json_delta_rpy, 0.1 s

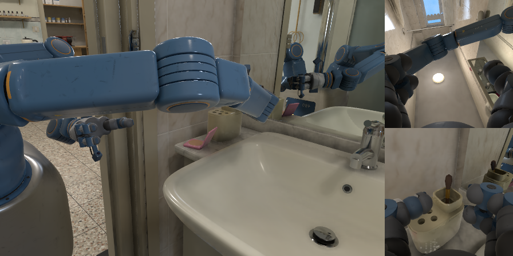R 705 -187 1020, 64 77 -7, 77 -64 0, 35, tips 0 -30 108, 15 28 109, -15 28 109. L 290 -117 973, 18 -95 24, 98 18 0, 81, tips 0 52 116, 15 -51 117, -15 -51 117. Camera -6 -704 1196, 66 67 -33, 72 -69 2

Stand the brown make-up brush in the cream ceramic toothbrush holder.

{"done": true}
